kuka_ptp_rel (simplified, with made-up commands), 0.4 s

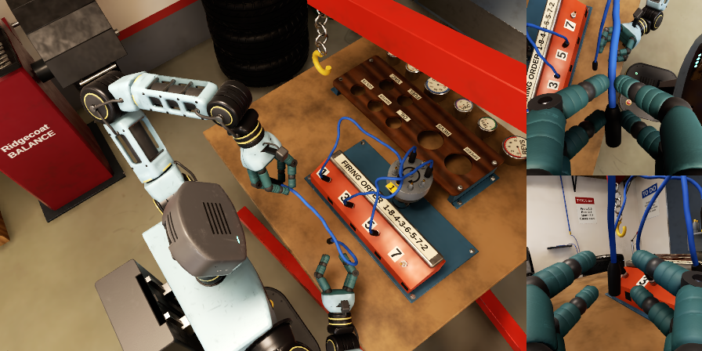R joints 52 63 -118 124 62 59 71, 327 -56 131, 51 80 33, 86 -50 -12, 30, tips 18 -23 131, 19 23 131, -19 23 131, -19 -23 131. L joints 7 138 48 121 -12 71 -111, 272 66 432, 12 -45 -88, -97 -25 -1, 3, tips 18 7 132, 19 -12 132, -19 -14 131, -19 11 131. Torso joints 658. Base. Camera 81 -326 1215, 19 48 -86, 83 -55 -12

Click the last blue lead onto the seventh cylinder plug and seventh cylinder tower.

R: PTP_REL {A1 0.06, A2 -2.96, A3 2.82, A4 -0.07, A5 3.84, A6 -2.55, A7 -2.13}
R: GRIP(30.1)
L: PTP_REL {A1 0.07, A2 0.00, A3 0.04, A4 0.03, A5 0.03, A6 0.01, A7 0.05}
L: GRIP(0.0)
